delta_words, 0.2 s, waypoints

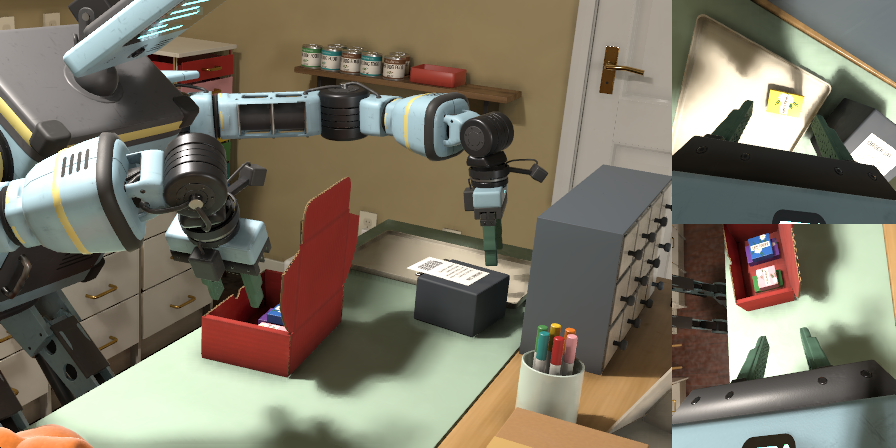R -97 459 1124, 19 85 49, 94 -1 -35, 44. L 313 547 1601, 16 99 -4, -25 0 -97, 83. Base. Camera 622, 2 31 95, 100 -6 0

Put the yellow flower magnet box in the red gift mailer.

R right 0 L right 1 down 15 near 2 tipaway 0 B500500500
